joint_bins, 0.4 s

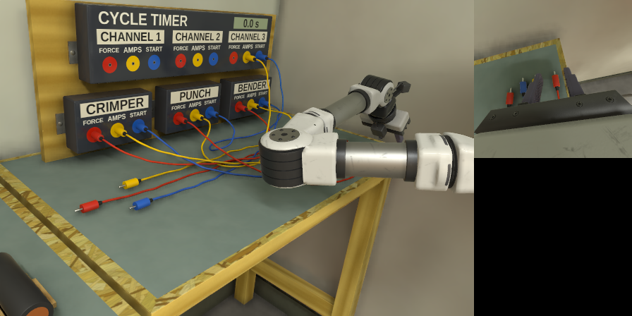R joints -11 79 82 129 97 54 -4, 403 -450 67, -30 -70 -65, -92 39 1, 42. Torso joints 626. Base. Camera 474 673 378, 29 -88 -38, -93 -35 9

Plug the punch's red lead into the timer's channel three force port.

127 126 131 128 130 126 130 98 128 128 128 128
